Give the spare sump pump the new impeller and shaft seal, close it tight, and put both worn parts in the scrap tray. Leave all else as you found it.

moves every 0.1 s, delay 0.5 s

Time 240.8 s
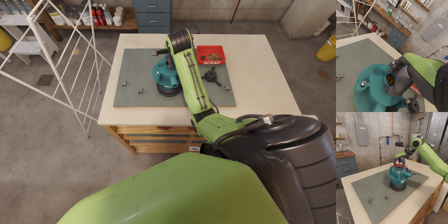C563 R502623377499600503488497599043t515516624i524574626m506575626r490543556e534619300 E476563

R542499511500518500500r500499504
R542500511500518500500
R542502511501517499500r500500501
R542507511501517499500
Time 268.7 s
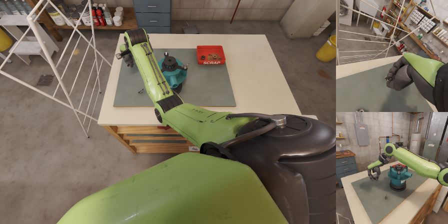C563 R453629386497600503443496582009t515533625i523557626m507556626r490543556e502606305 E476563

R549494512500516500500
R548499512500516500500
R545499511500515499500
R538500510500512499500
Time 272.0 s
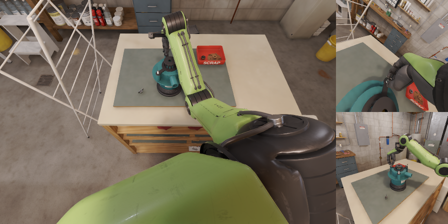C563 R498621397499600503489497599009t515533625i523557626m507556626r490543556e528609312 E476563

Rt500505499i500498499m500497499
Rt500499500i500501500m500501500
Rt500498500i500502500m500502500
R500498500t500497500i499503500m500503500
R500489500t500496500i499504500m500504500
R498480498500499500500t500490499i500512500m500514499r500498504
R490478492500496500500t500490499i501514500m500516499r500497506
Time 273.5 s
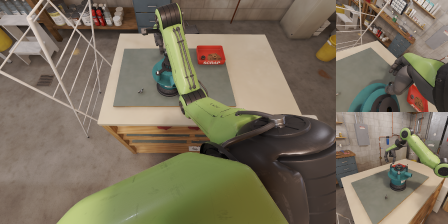C563 R488612389499600504476496597041t515519625i524575626m507574626r490540564e523608312 E476563

R470529478499488501500
R481541485499492500500
R490547492500496500500
R496550497
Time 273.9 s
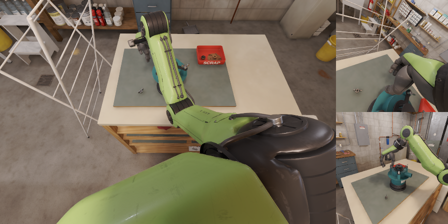C563 R472613377498600503453496588040t515519625i524574626m507574625r490540566e512611305 E476563

R498551499
R499550499500501500500
R500548500
R501541500501501500500
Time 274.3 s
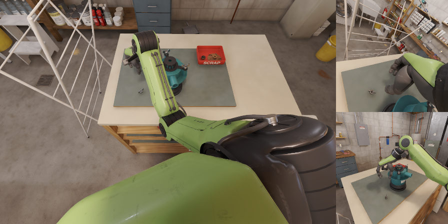C563 R462626369497600502440497580040t515519625i524574626m507574625r490540566e505615295 E476563

R501532500
R501518500
R500507500500500500500
hold
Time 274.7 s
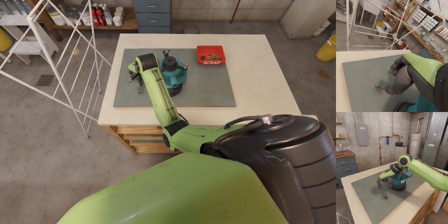C563 R460647368498600502440497580040t515519625i524574626m507574625r490540566e508620287 E476563

R500499500
R500500500t500505500i500495500m499495500
R500507500t500506500i500494500
R499515499t500506500i500494500m500495500
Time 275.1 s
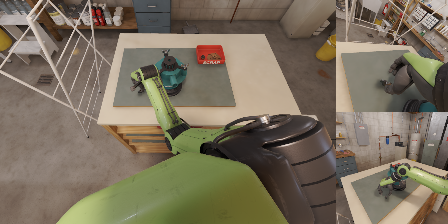C563 R461658368498600503441496581040t515519625i524574626m507574625r490540566e510622284 E476563

R499516499t500505500i500494500m500495500
R500512500500501500500t500505500i500494500m500495500
R500507500t500505500i500494500m500495500
R500504500t500505500i500494500m500495500
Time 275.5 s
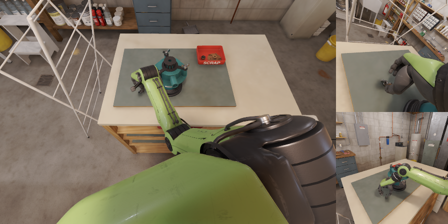C563 R461659368498600503441496581035t515522625i524572626m506571626r490540566e510622284 E476563

R500502500t500505500i500494500m500495500
R500501500t500499500i500493500m500494500
R500501500i500493500m500494500
Rt500505499i499497499m500499499
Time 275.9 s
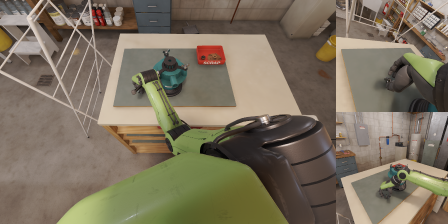C563 R461665368498600503442497581021t515529625i524564626m506565626r490540566e511623284 E476563

Rt501514496i499497498m500498498r500501499
Rt502521494i498495497m500496497r500500497
Rt502520494i498492497m500493497
Rt502517494i498491496m499491496r500500497
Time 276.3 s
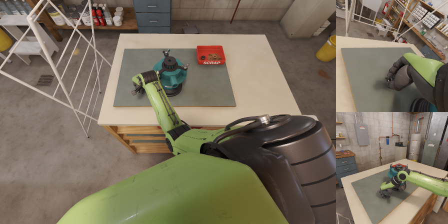C563 R461665368498600503442496581012t515531625i524557626m506559626r490540566e511623284 E476563

Ri498490496r500500497
hold
Rr500501497
hold
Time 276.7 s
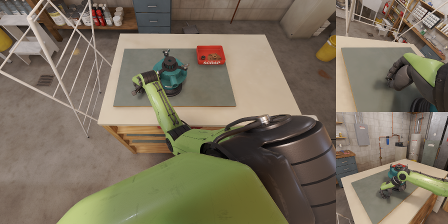C563 R461666368498600503442497581009t515535624i524557626m506559625r490540564e511623284 E476563

Rr500501497
R499496500
R500491500
R500485500500499500500r500501499
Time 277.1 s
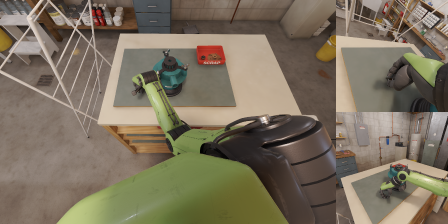C563 R461666368498600503442497581008t515535624i524557625m506559625r490540560e511623284 E476563

R500480500
R499471500
R500463500500499500500
R500455500500499500500
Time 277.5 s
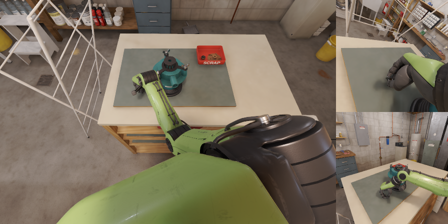C563 R460665368498600503442496581008t515535624i524557625m506559625r490541557e511623284 E476563

R500450500499499500500
R499447500499499500500
R500448500
R505448499500500500500
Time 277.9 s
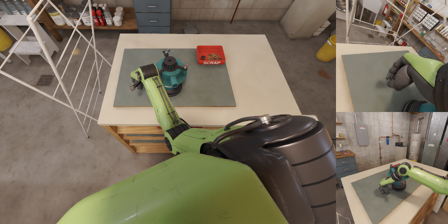C563 R460655368498600503441496580008t515535624i524557625m506559625r490542556e510622285 E476563

R512450499500502500500
R525459498500507500500
R536469496500511500500
R544483495500514500500
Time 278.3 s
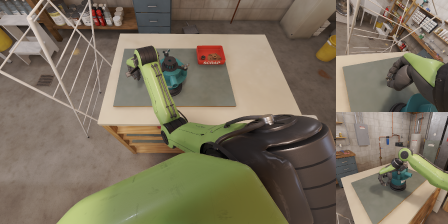C563 R461634368497600502439497579008t515535624i524557625m506559625r490542556e507619289 E476563

R546493495500515499500
R540499496499513499500
R530500497499510499500
R517500499500506499500
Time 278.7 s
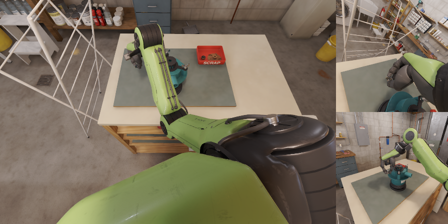C563 R468615367497600503445496583008t515535624i524557625m506559625r490542556e506615297 E476563

hold
hold
hold
hold
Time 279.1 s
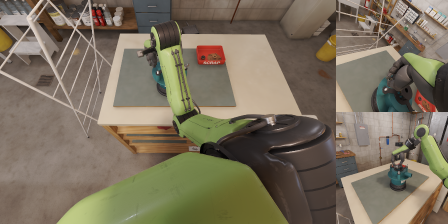C563 R485612365498600503462496592008t515535624i524557625m506559625r490542556e517617298 E476563

R500507499t503516494r500501499
R500514498
R500517498
R500514499
R500511499
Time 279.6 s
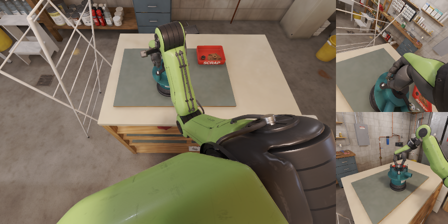C563 R488612365499600503465497594008t515535624i524557625m506559625r490542556e521618298 E476563

R500508500
R499506500
R499505500
hold
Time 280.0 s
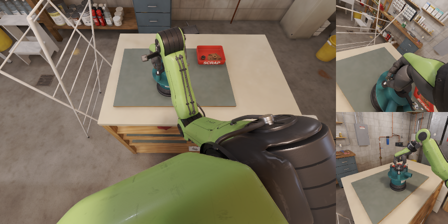C563 R488616365499600503465496594008t515535624i524557625m506559625r490543555e522620295 E476563

hold
hold
R500502500
R500504500
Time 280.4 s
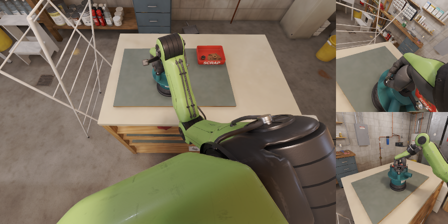C563 R488620365499600503465497594008t515535624i524557625m506559625r490543555e523622293 E476563

hold
R500501500
hold
hold
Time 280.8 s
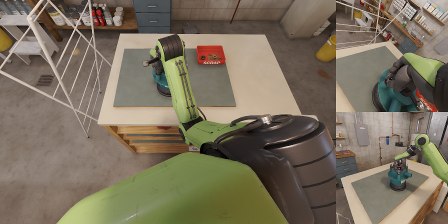C563 R488621365499600503465497594008t515535624i524557625m506558625r490543555e523622293 E476563

Rt501508498i499495499m500496499
Rt500501500i500499500m500499500
Rt500499500i500501500m500501500
R500498500t500498500i500503500m500503500
R500489500t500497500i500504500m500504500
R500480500501500500500t500494500i500508500m500506500r500499503
R499479503504500502500t500496500r500499505
R499482506508500503500r500499505
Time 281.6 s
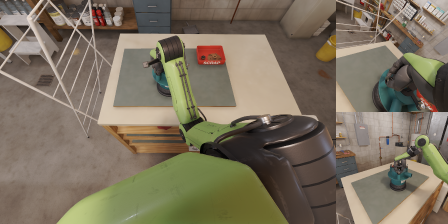C563 R488622365499600503465496594009t515533624i524557626m506559625r490543555e523622292 E476563

R500488508512500504500i499501500m501501500r500499505
R501494508513500505500r500499505
R500497505r500499504
R500499502503500501500r500499503
